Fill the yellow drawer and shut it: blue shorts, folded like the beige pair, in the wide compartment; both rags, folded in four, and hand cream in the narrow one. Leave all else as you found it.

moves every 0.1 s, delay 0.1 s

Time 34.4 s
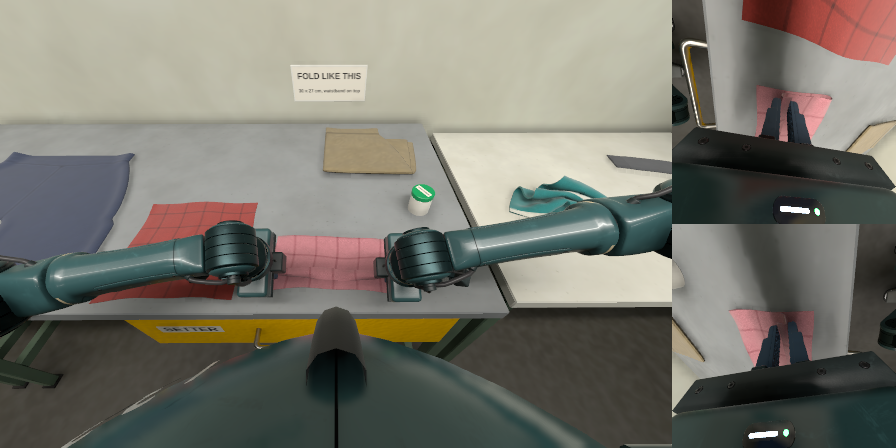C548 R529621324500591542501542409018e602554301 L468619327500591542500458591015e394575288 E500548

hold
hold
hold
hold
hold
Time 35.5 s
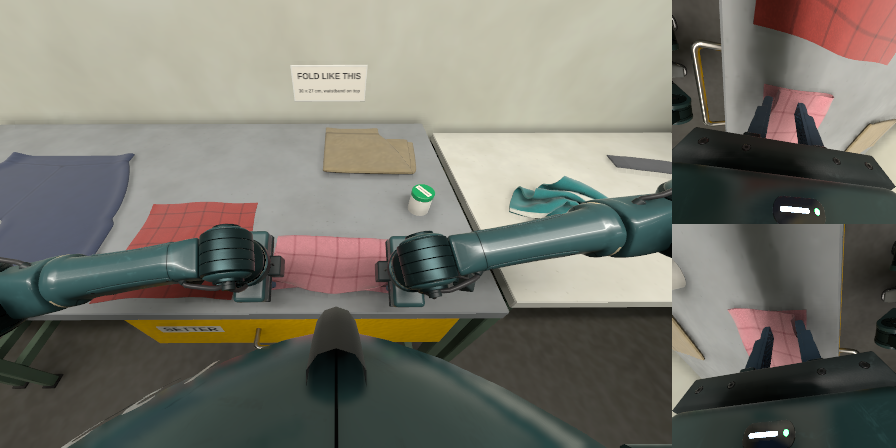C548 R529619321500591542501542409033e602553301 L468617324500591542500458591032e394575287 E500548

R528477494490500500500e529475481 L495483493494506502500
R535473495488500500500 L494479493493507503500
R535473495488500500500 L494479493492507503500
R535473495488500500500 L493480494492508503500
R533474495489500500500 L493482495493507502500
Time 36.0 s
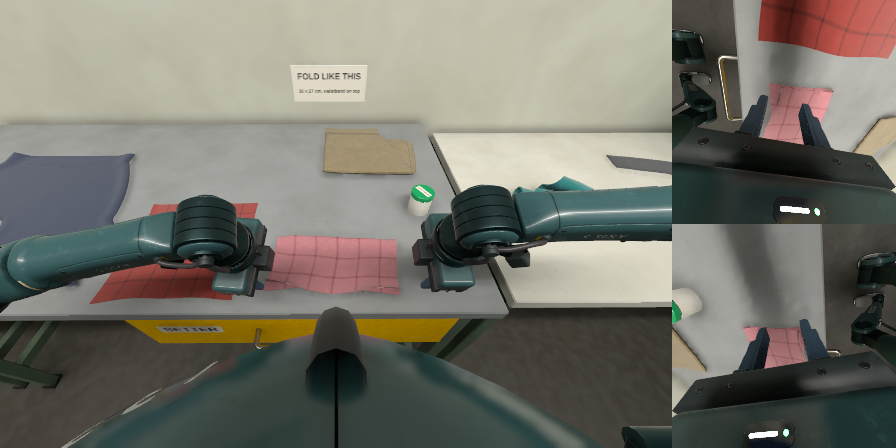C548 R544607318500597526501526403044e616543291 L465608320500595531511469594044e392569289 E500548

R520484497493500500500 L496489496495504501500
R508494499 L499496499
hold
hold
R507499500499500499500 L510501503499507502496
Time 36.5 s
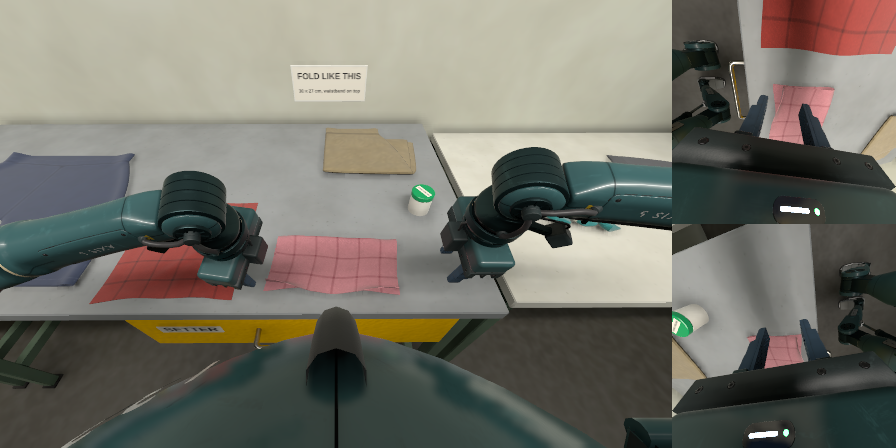C548 R551601316500598517501517402044e622539282 L464604319500597526517475595044e391566289 E500548

R515498499498500499500 L519502506498513503500
R520497500498501500500 L524503507497516503500
R519497499498501500500 L524502507497516503500
R518496499498500500500 L523502507497516503500
R519497499497500500500 L523503507497517503500
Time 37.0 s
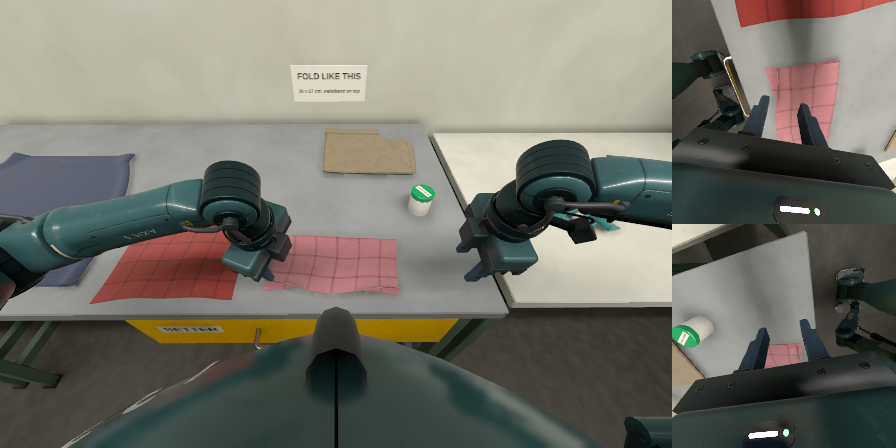C548 R560599316500599514500514401044e627539274 L475605322500598520543482588040e401566299 E500548

R520497499497500500500 L523502507497516503500
R519496499498500500500 L524502507497516503500
R518496499498500500500 L523502508497516503500
R518497499498500500500 L524503507497516502500
R516498499498500500500 L525504506498516501500
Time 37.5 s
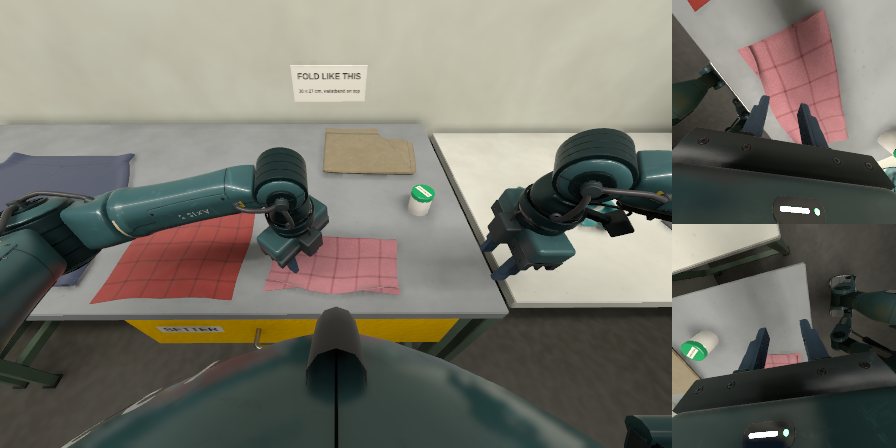C548 R569598316500600510500510400044e630539267 L486606326500599514566489574040e411565305 E500548

R514498500498500500500 L527505506498516501500
R512498500498500500500 L527506505497515501500
R512498500498500499500 L527506505497515501500
R512498500498500499500 L527506505498516501500
R511498500498500500500 L527506505498516500500
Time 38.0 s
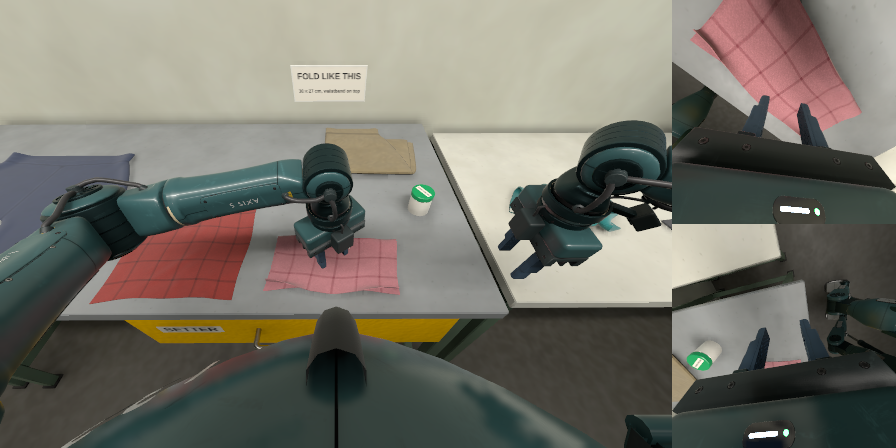C548 R576597315500600506501506400044e632539262 L501609329500600509585495552040e425565310 E500548

R511498500498500500500 L527506505497516500500
R512498500498500500500 L527505505497515501500
R512498500498500500500 L528506505497515501500e530500503
R512498500498500500500 L528506505498515500500e529502501
R511498500498500500500 L527506505498516500500
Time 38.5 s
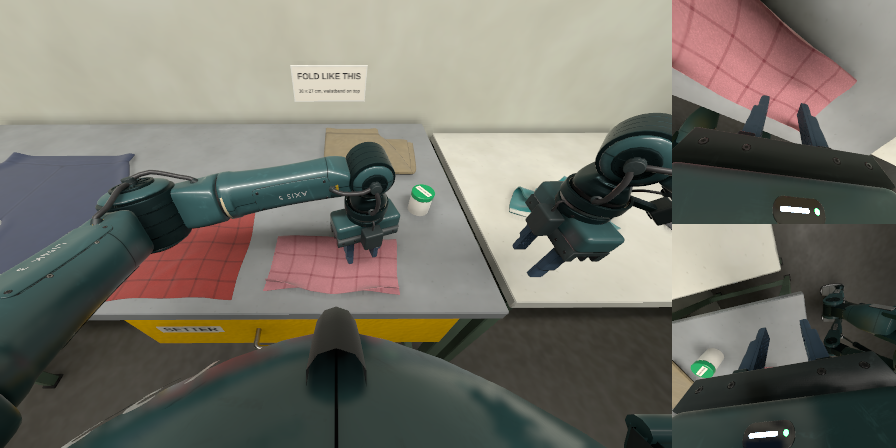C548 R583595315500600502501502400044e633539259 L515612331500600503597499526040e439564313 E500548

R511498500498500500500 L526506505498515501500
R509499500 L522506503498514501500
R507500500 L516507502500512500500
R506500500 L513508501501510499500
R506500500 L512507501500509499500
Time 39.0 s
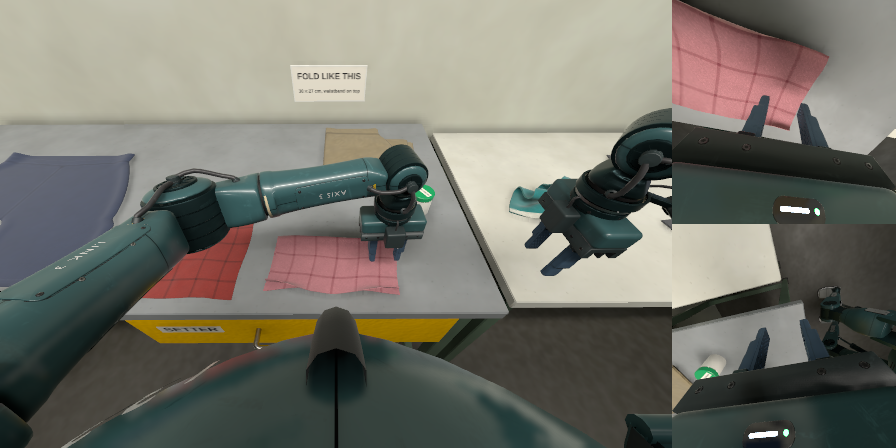C548 R588595316500600500501500400044e634539256 L526615333499600500600501501040e453563312 E500548

L508504500500506500500
hold
hold
hold
L502505501
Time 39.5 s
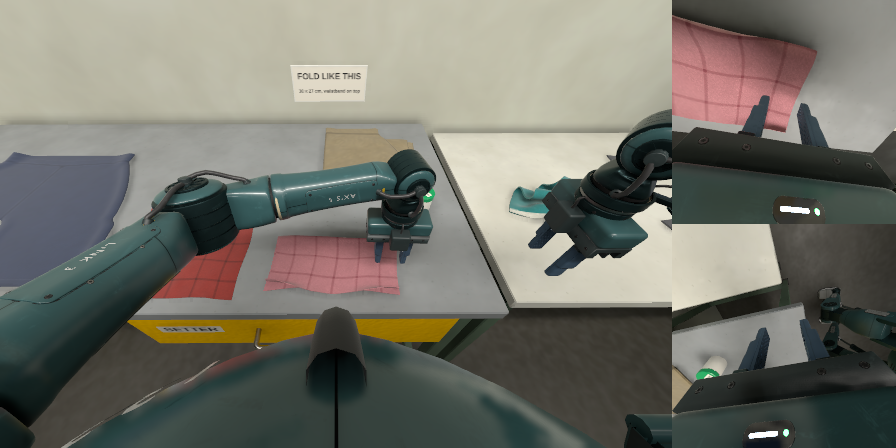C548 R589595316500600500501500400044e634539255 L529617333500600500600500494040e457563312 E500548

L504509501
L504512501
L504511501
L503510500
L501509500
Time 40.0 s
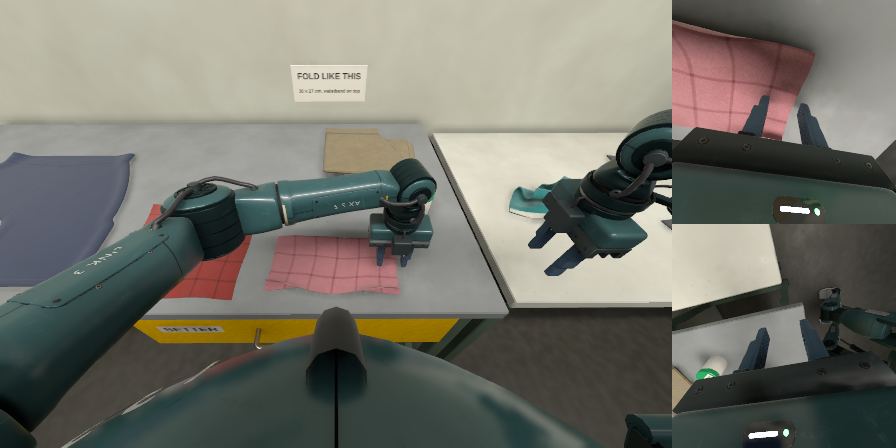C548 R589595316500600500501500400044e634539255 L531622334500600500600500494040e459565311 E500548

L500506500
hold
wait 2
L497501500500500499490
L495501500500500499480
L494501500
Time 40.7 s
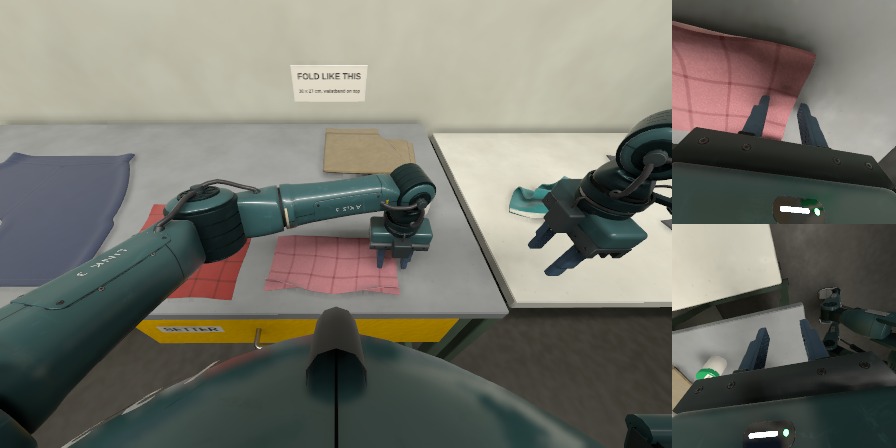C548 R589595316500600500501500400044e634539255 L531623334500600500600500494036e459566311 E500548

L494502500500500500490
L494501500500500500490
L493501501500500500491
L495501501499500500495
L496501500
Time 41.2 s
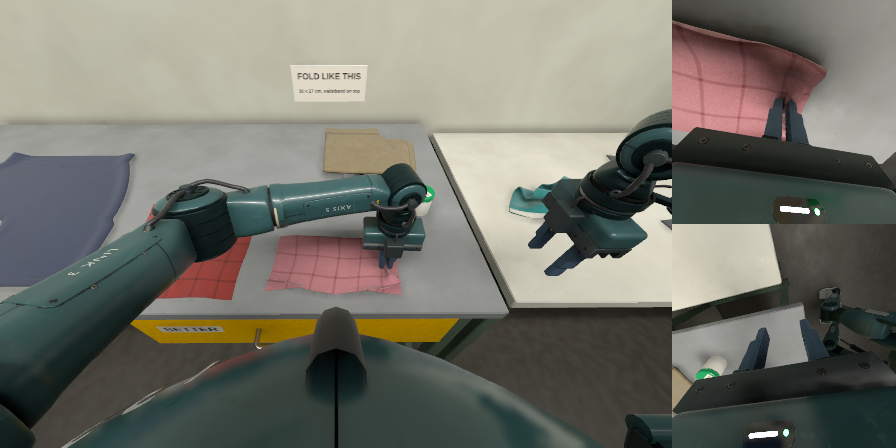C548 R589595316500600500501500400044e634539255 L528623334500600501600500494006e455566311 E500548

L497501500
hold
hold
hold
L501501500500500500507
L503501500500500500517
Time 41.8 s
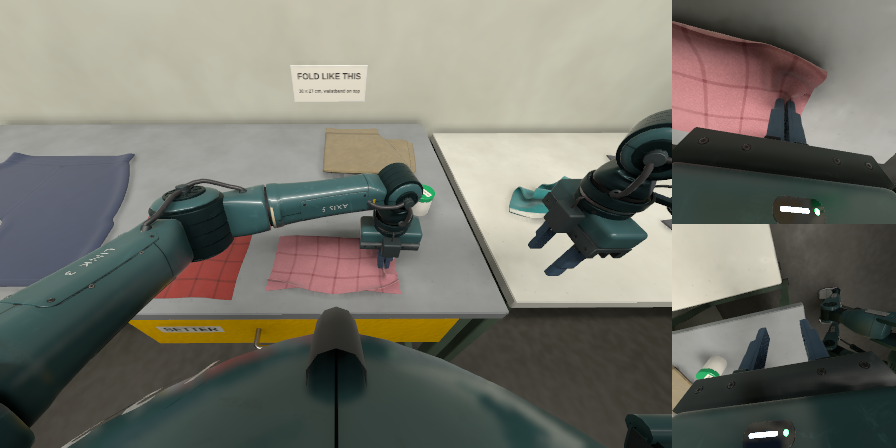C548 R589595316500600500501500400044e634539255 L527623334500600500600500494003e454566311 E500548

L504501500
L505501500500500500519
L505501500
L506502500500500500512
L506502499
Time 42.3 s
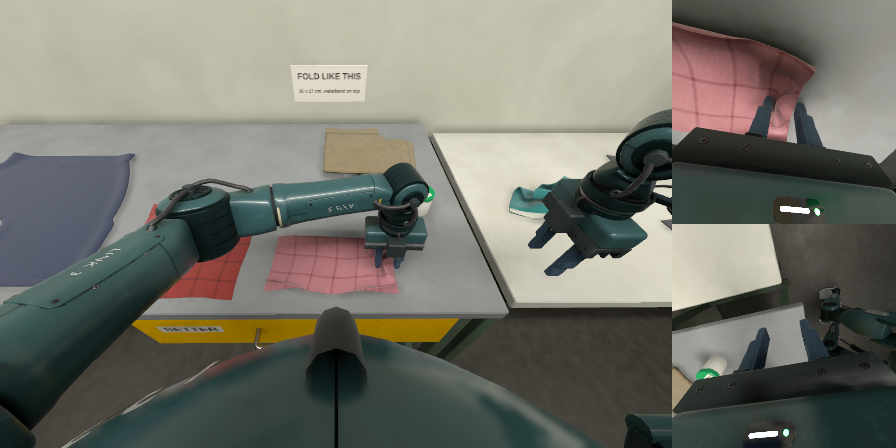C548 R589595316500600500501500400044e634539255 L529623334500600500600500494035e456566311 E500548

L505501499
L504498500
L502494500
L497493500
L494495500
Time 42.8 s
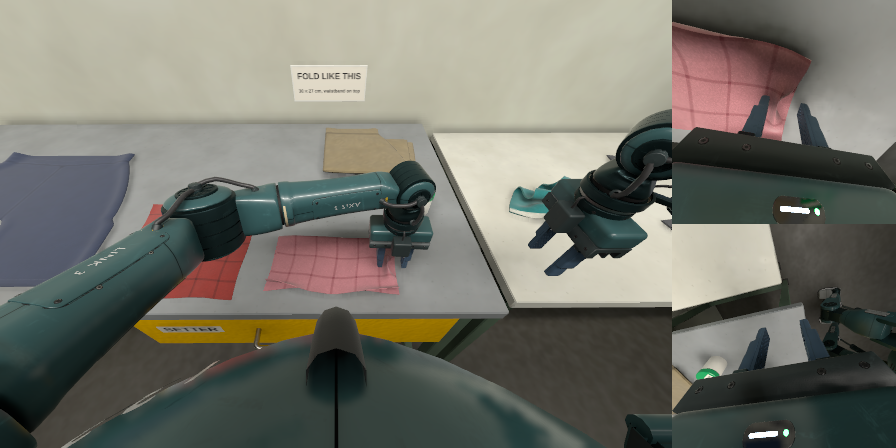C548 R589595316500600500501500400044e634539255 L531622334500600500600500493040e459565311 E500548

L492497501
L493497501
hold
L499499500
hold
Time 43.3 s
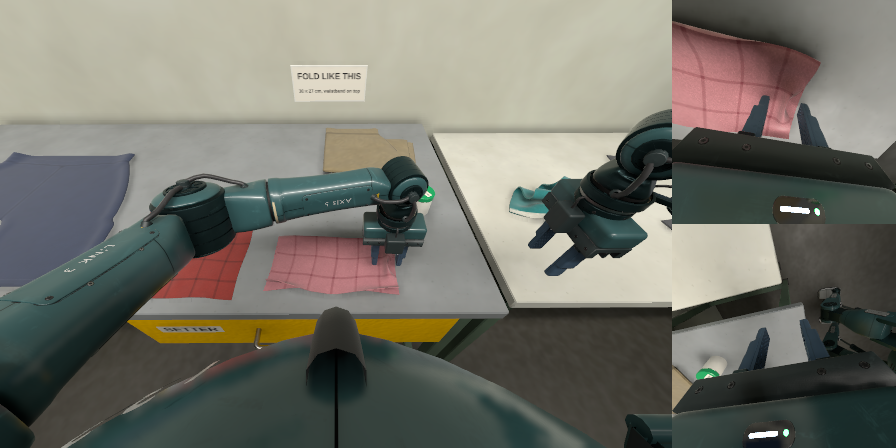C548 R589595316500600500501500400044e634539255 L528620334500600500600500494040e455564312 E500548

hold
L496502501500500503506
L494503502501500506500
L496505501
L498507500
L499509500
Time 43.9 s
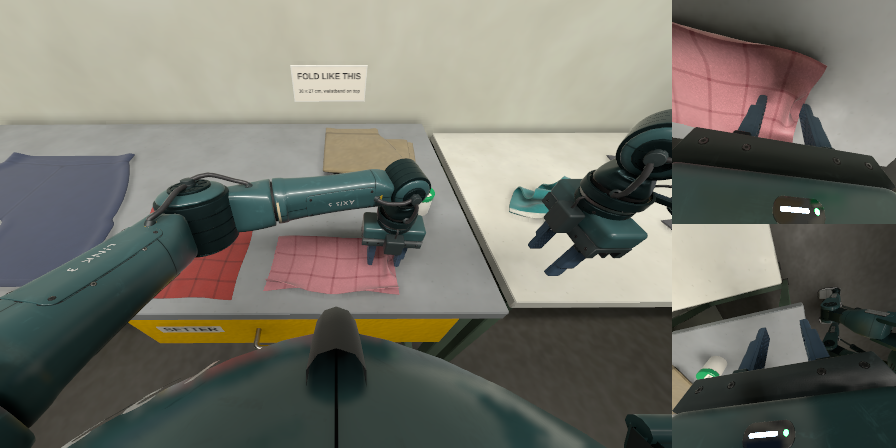C548 R589595316500600500501500400044e634539255 L526622334495600501600505494046e456564312 E500548

L500508500
hold
hold
hold
L498505500499500502491
L497505500499500503490
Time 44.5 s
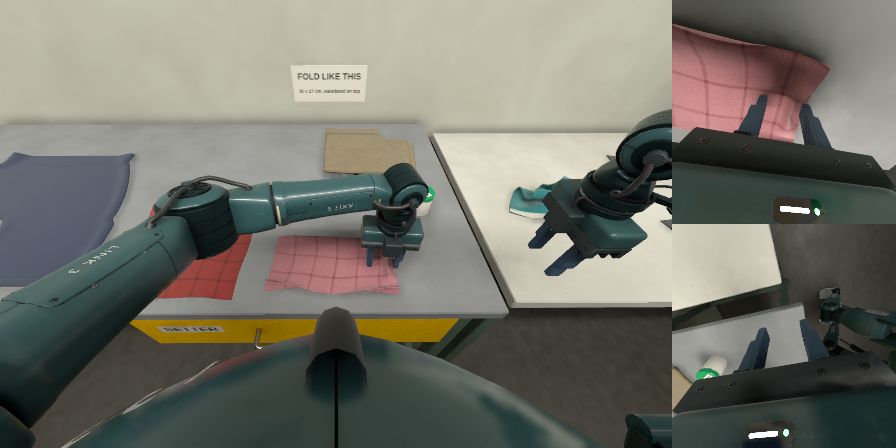C548 R589595316500600500501500400044e634539255 L526623335495600501600505494046e456565312 E500548

L495505500500500503490
L493505500500500504490
L493505500500500504490
L494505500500500504490
L493505500499500504487
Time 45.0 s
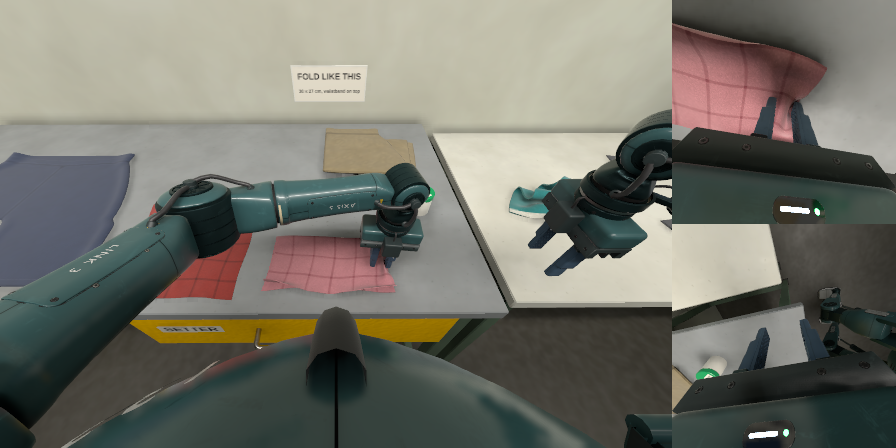C548 R589595316500600500501500400044e634539255 L525623335491600501599509493017e457564312 E500548

L493505500499500504492
L494505500500500504495
L495505500
L496505500500499503500
Le501505498
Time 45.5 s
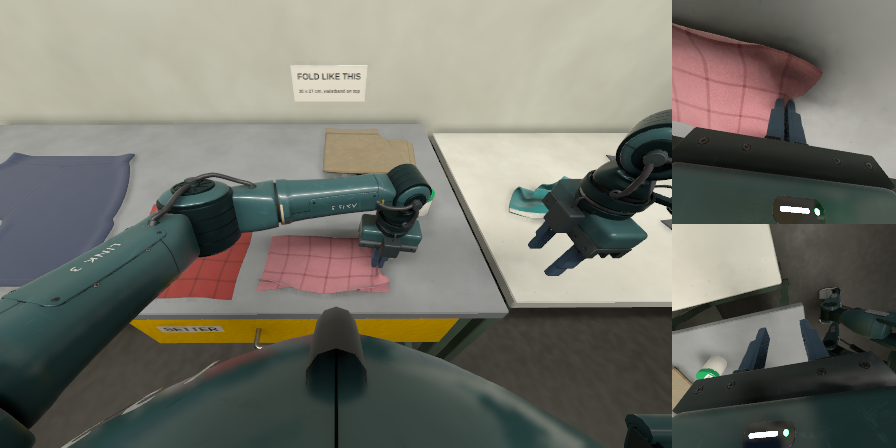C548 R589595316500600500501500400044e634539255 L523623335487599502599513493003e458564312 E500548

hold
hold
hold
L496499501499500499500
L495493501499500497500
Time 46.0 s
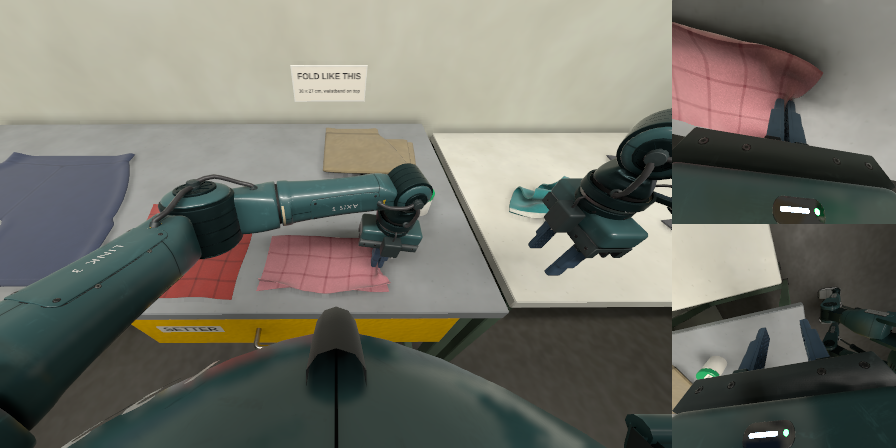C548 R589595316500600500501500400044e634539255 L523623335487599501599513494003e458564311 E500548

L496488501500500496500
L498485500500500496500
L497485500500500497500
L497487501500500497500
L498492501
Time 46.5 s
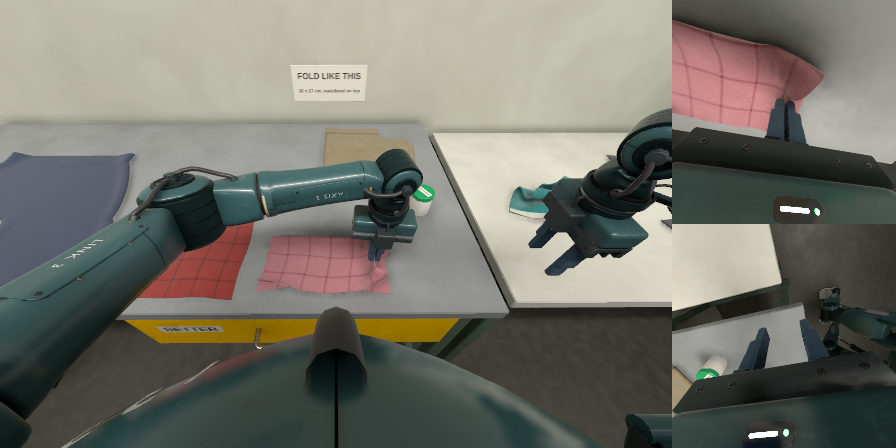C548 R589595316500600500501500400044e634539255 L521617335493600501600507494003e452562313 E500548

L500497500499500499500
hold
hold
hold
hold
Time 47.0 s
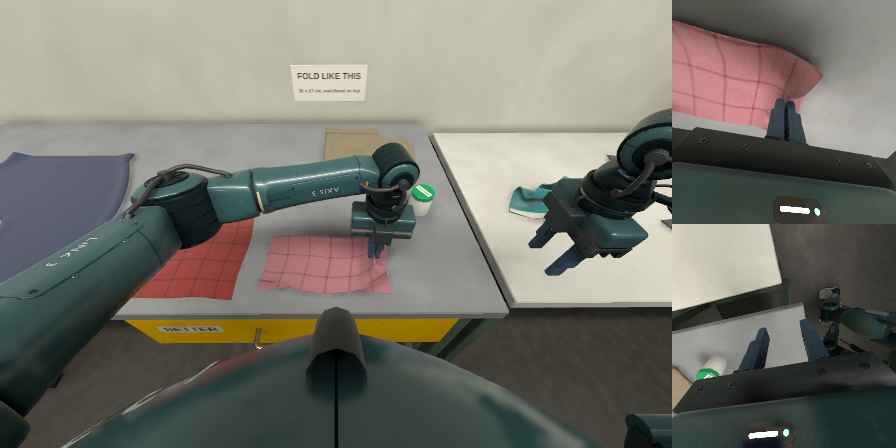C548 R589595316500600500501500400044e634539255 L521615335495600500600505494003e451562313 E500548

hold
L500501499
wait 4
L502505500500500499500
L503511500500500498500
L504514499500500497500
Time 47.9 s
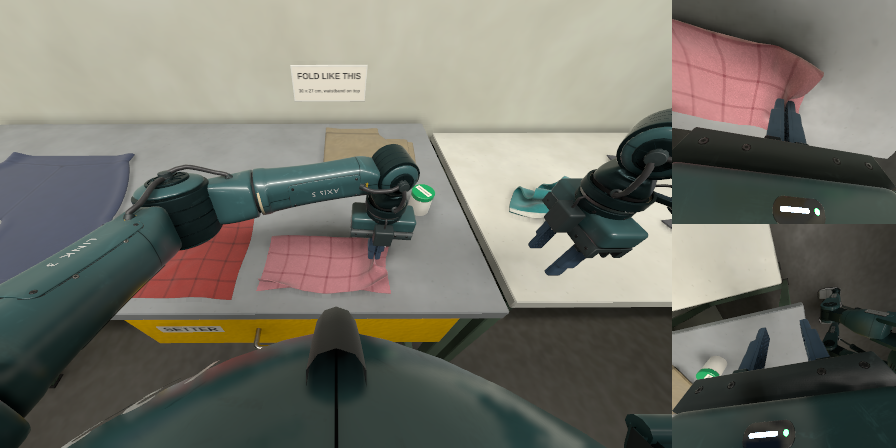C548 R589595316500600500501500400044e634539255 L521616335495600500600505494003e451562313 E500548

L503513499500500498522
L500508500500500499500
L498503500500500499540
L497501500
L497500500
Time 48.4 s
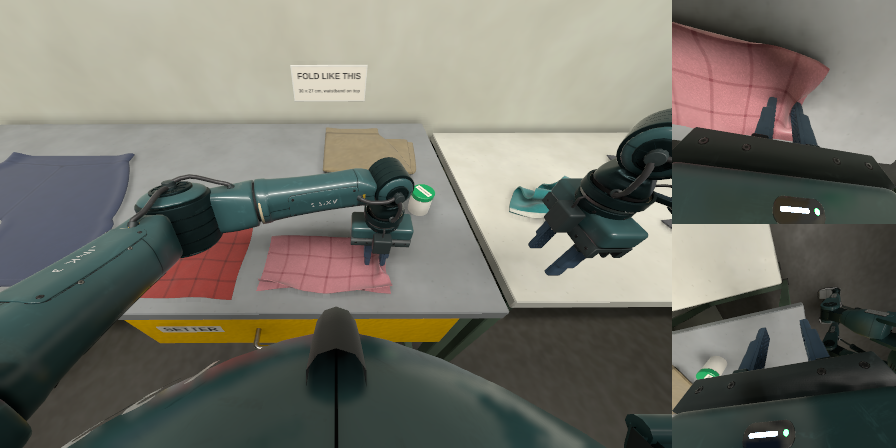C548 R589595316500600500501500400044e634539255 L522621334498600500600502493026e450565312 E500548

L498501500
L499502500
L500505500
L500507500
L500509499
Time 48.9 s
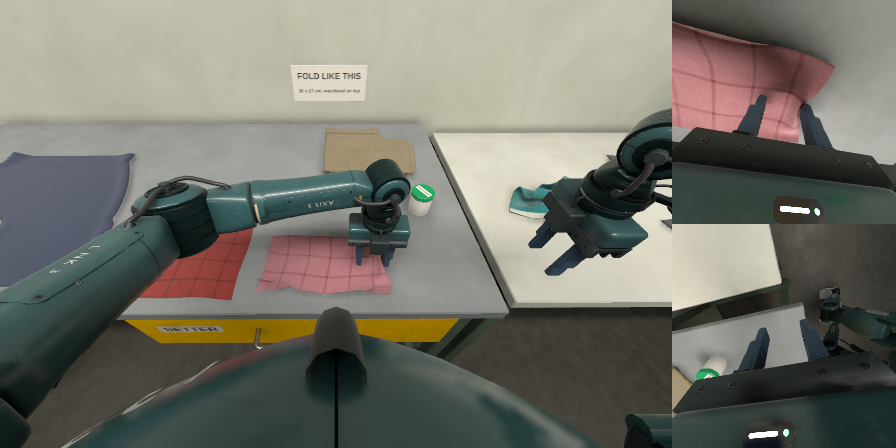C548 R589595316500600500501500400044e634539255 L521623334498600500600502494048e449566312 E500548

L500508499
L500509500
hold
hold
L498509500499500499491
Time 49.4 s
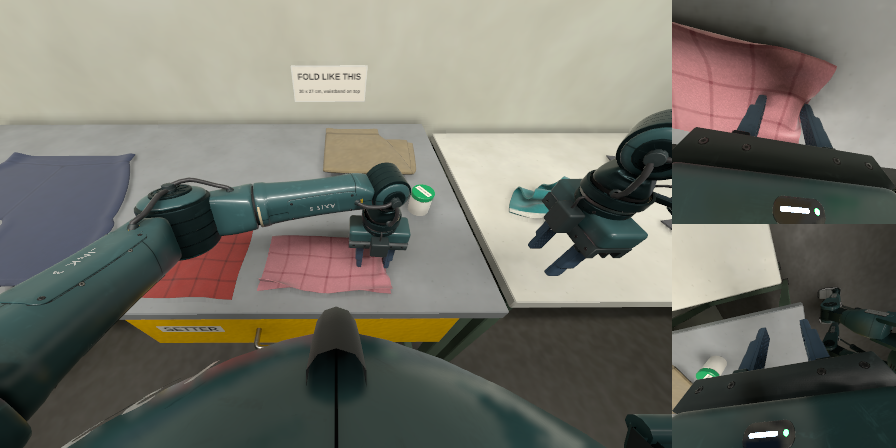C548 R589595316500600501501501400044e634539256 L521623335498600501600502494048e450566312 E500548

L496509500500500499490
L494509500500500500490
L495509499499500499490
L494509500499500499490
L495509500499500499490
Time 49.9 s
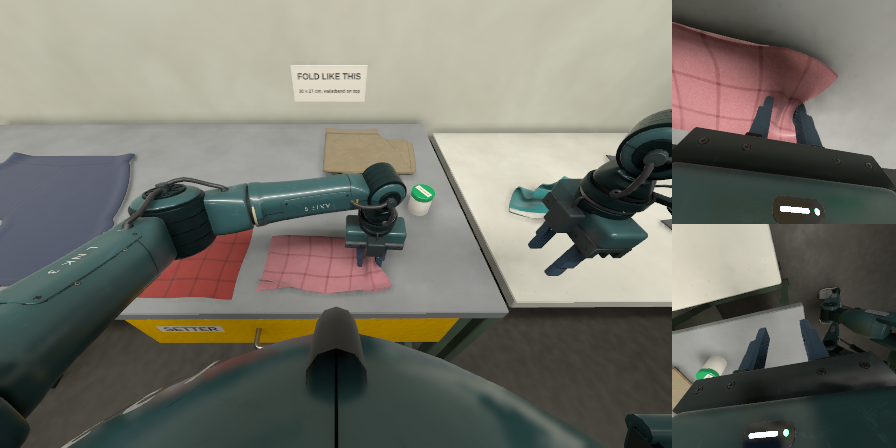C548 R589595316500600500501500400044e634539255 L519623335498600501600502494027e447566312 E500548

L494509500499500500490
L495509499499500500490
L495509499
L495509499499500499494
L494509500499500500494
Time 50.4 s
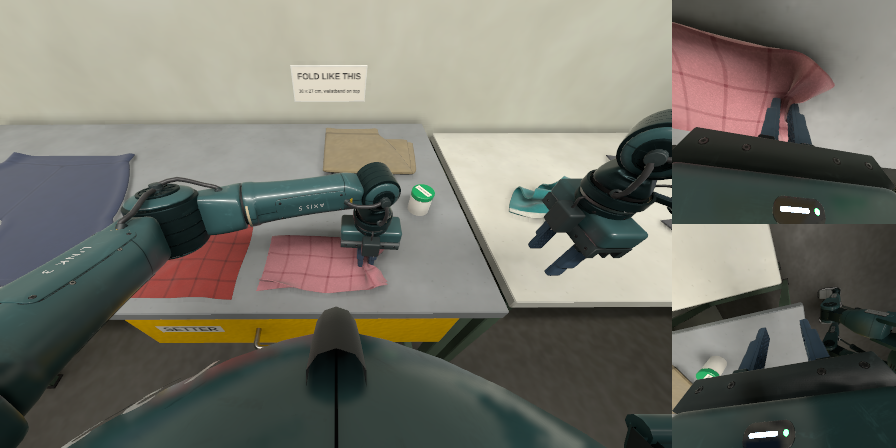C548 R589595316500600500501500400044e634539255 L517623335498600501600502493009e446566312 E500548

L493509500
hold
hold
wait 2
L497505500
L497500499499500500500
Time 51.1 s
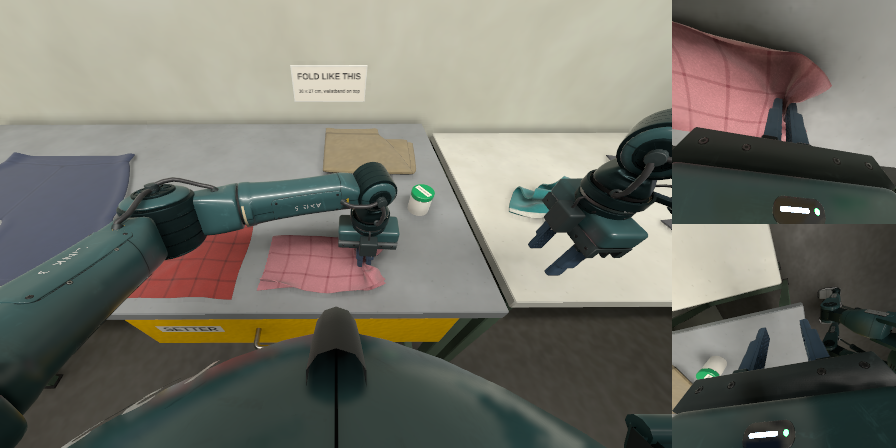C548 R589595316500600500501500400044e634539255 L516623335499600501600501493007e444566312 E500548

L495492500500500497500
L492483501500499493500
L488480501500499491500
L486482501499500491490e471502496
L485483501499500491500
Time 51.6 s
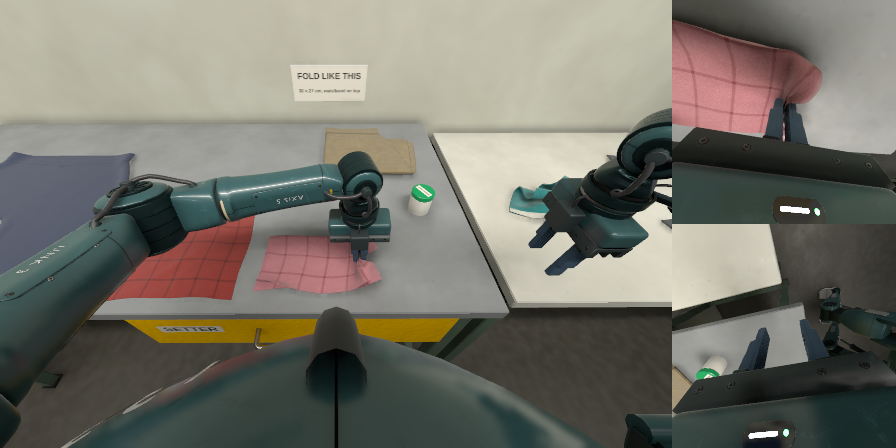C548 R589595316500600500501500400044e634539255 L513618335507600500600493494005e436565312 E500548

L484484501499500491500
L482485501500500491500
L482487501499500491500
L481488501499500491500
L481489501499500491500
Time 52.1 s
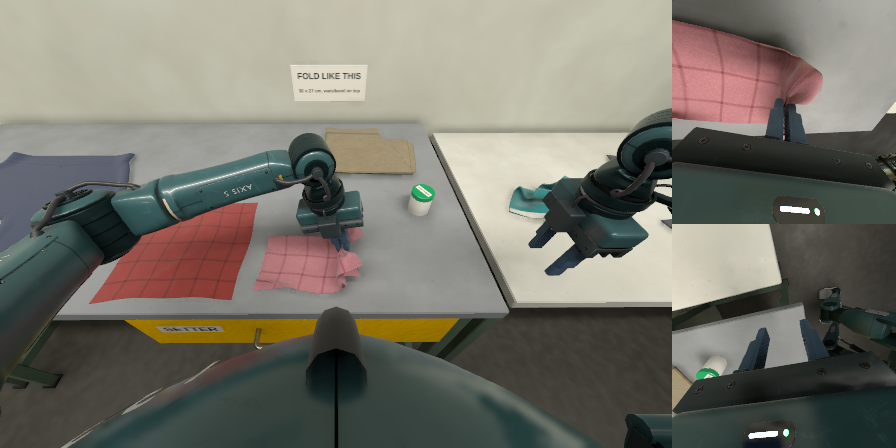C548 R589595316500600500501500400044e634539255 L504609335524597499597476494004e420566309 E500548

L480491501500500491500
L479493501500500491500
L478497501499500491500
L478501501499500491500
L478505501500500491500
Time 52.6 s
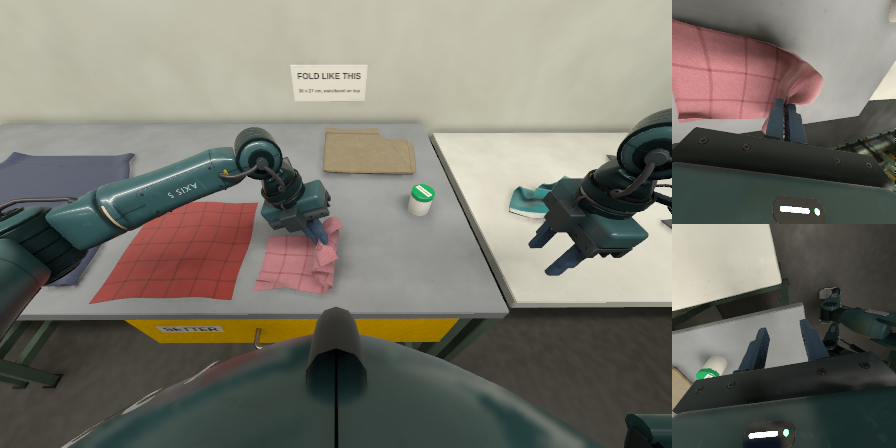C548 R589595316500600500501500400044e634539255 L493605336540592498592460494004e405567301 E500548

L478506501500500491500
L479508501499500491500
L479510501499500491500
L480513501499500491500
L482514501500500490500
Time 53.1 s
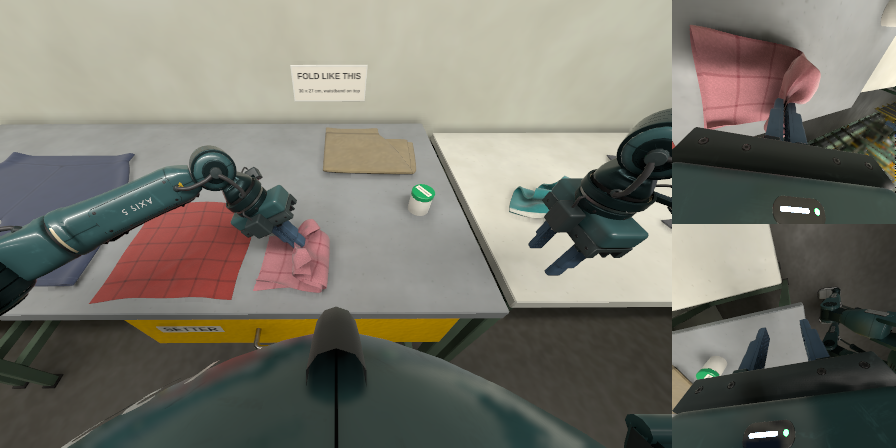C548 R589595316500600500501500400044e634539255 L482609336554584496584445495004e393570290 E500548

L484516501500500491500
L486516501500499492500
L492511501500499495500
hold
hold
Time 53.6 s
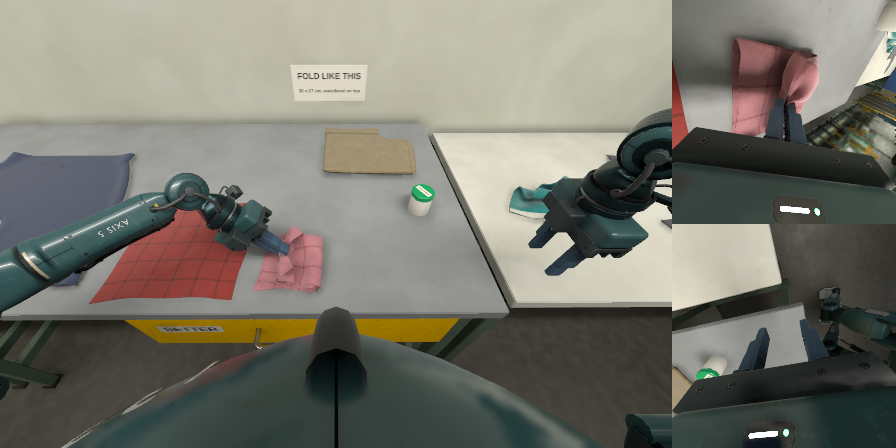C548 R589595316500600500501500400044e634539255 L474616337566575496574433495004e388573281 E500548

hold
hold
L499501499499501493500
L498501499499501486500
L496501500499500483500
L496501501499499484524
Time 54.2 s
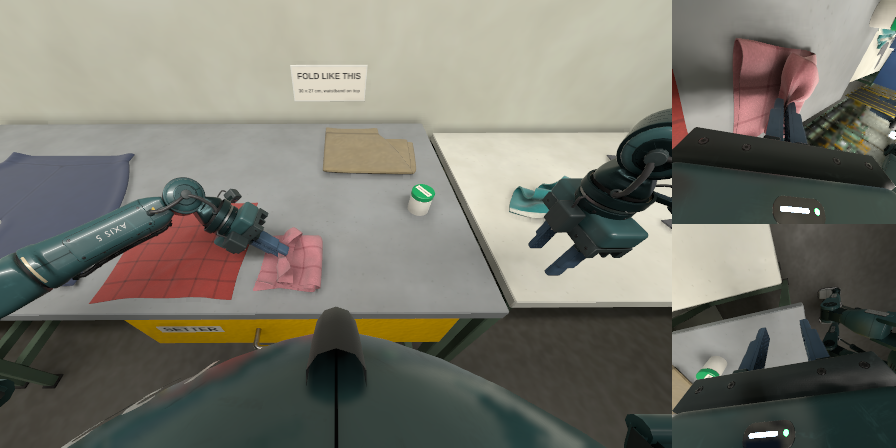C548 R589595316500600500501500400044e634539255 L474617336573568495568427495004e387575279 E500548

L498500501499499490500
L500499500
hold
L500499500
L500499500
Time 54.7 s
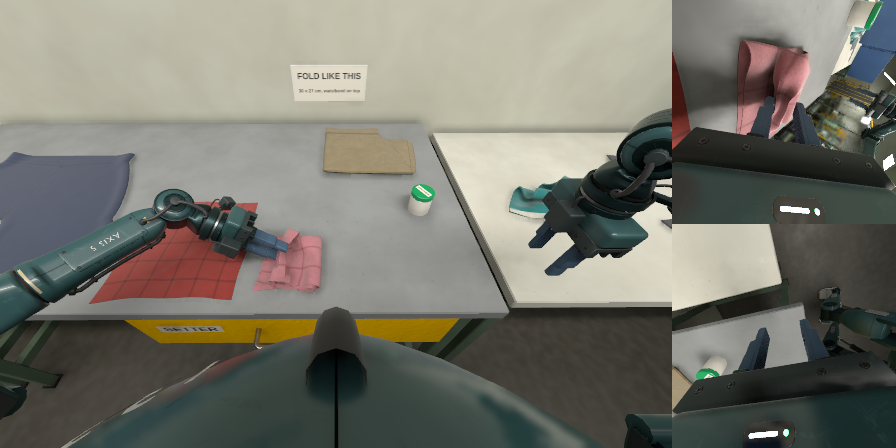C548 R589595316500600500501500400044e634539255 L473616337583556495556417497028e387578275 E500548

hold
hold
hold
hold
L492500500
L484500501
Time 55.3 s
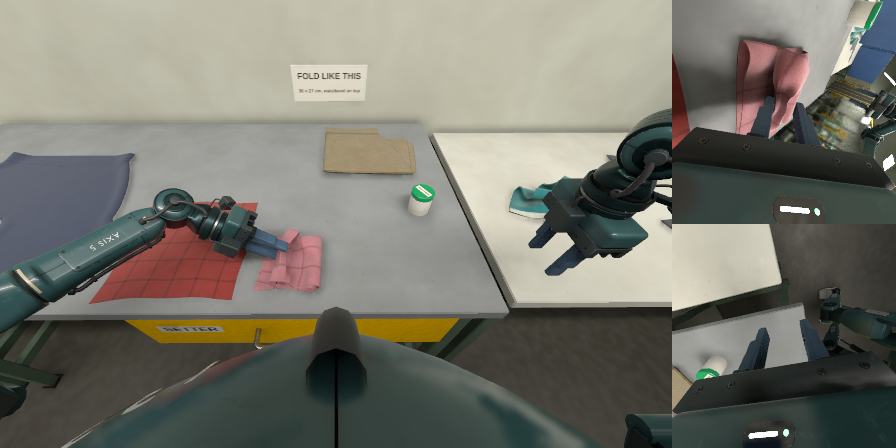C548 R589595316500600500501500400044e634539255 L473616337583556495556417497028e387578275 E500548

L481501501
L481501501500501501500
L482499501500501504500
L483497502501500508500
L483497501501500509500
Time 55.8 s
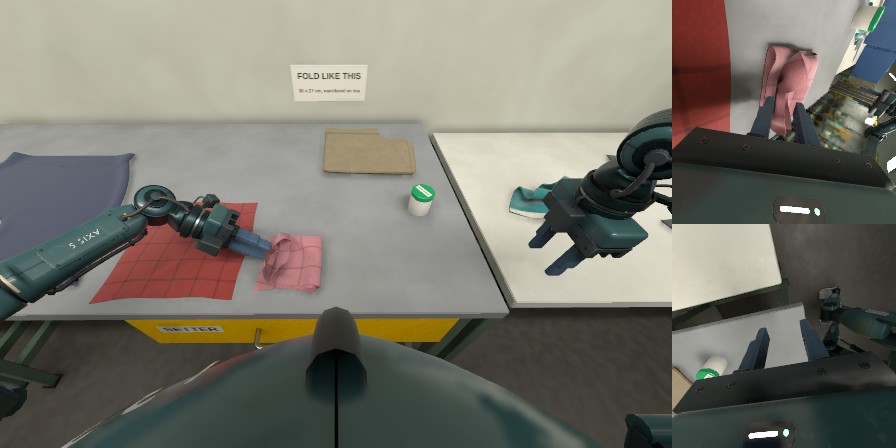C548 R589595316500600500501500400044e634539255 L463616337581559495559419496028e384576273 E500548

L483496500500500510500
L485492501501500512500
L487488501501500514500
L488486501501500515500
L489486500501500514500
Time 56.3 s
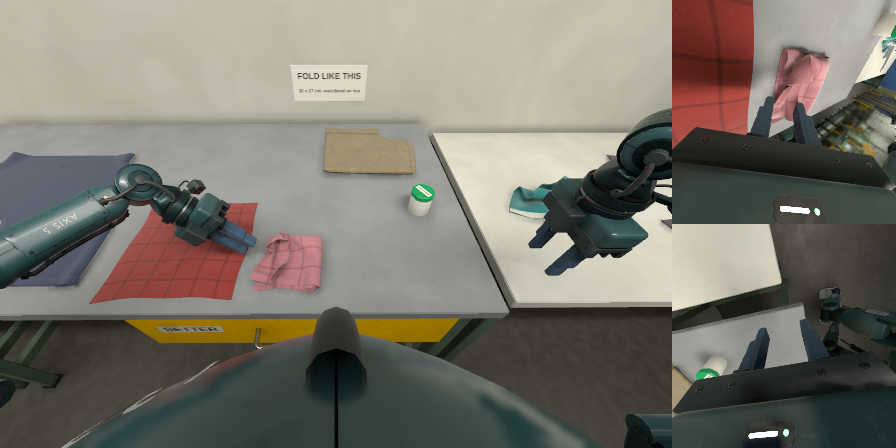C548 R589595316500600500501500400044e634539255 L455612338566575496575434495028e380569274 E500548

L494491500500500509500
L498497500
hold
L500500500500500500500
L500500500
L502500500500500501486
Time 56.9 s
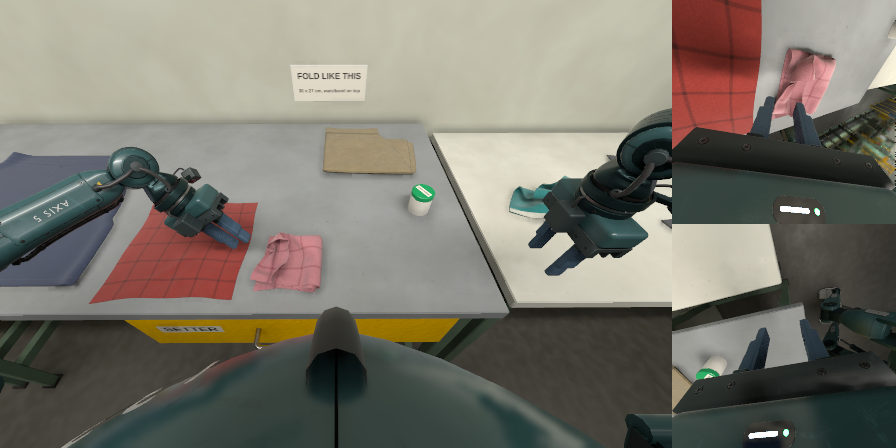C548 R589595316500600500501500400044e634539255 L452609338557582497582443495028e380565275 E500548

L511500502500500507500
L521500503501500514500
L526500504501500517500
L525500505501499518500
L526500505501499518500
